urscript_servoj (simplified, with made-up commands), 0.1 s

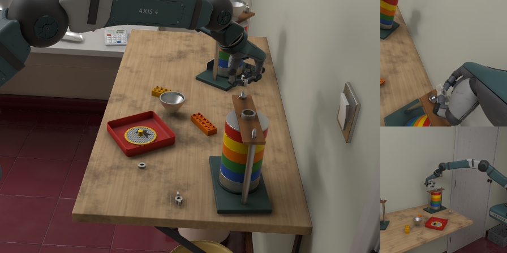R joints -40 47 55 41 0, 616 493 242, 0 0 -100, 76 65 0, 5, tips 18 32 107, 18 59 108, 6 45 63. Torso joints 665. Base. Camera 654 -562 815, -13 82 -55, 98 19 5
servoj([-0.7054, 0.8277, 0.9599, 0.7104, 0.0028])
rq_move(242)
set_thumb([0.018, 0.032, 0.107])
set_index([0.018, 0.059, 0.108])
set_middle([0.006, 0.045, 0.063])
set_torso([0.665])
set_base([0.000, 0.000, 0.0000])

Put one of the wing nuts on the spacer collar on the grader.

servoj([-0.7058, 0.8276, 0.9874, 0.6749, 0.0024])
rq_move(255)
set_thumb([0.018, 0.038, 0.103])
set_index([0.020, 0.052, 0.105])
